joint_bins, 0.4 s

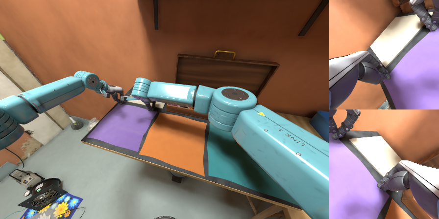R joints 96 -6 -93 60 -130 78 -97, 632 53 14, 0 0 -100, 98 -20 0, 0, tips 12 50 123, 22 47 124, 2 49 125. L joints 93 35 -86 62 85 -49 -1, 697 231 14, 0 0 -100, -89 46 0, 0, tips 12 -52 121, 21 -43 123, 4 -54 125. Torso joints 228. Base. Head -3 43. Camera 183 -4 427, 73 -4 -68, -5 -100 0

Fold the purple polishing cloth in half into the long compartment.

133 130 130 138 131 136 131 98 124 76 142 132 172 138 126 165 134 132 136 129 142 125 123 136 101 124 176 141 131 87 138 127 96 133 128 128 128 128 128 128
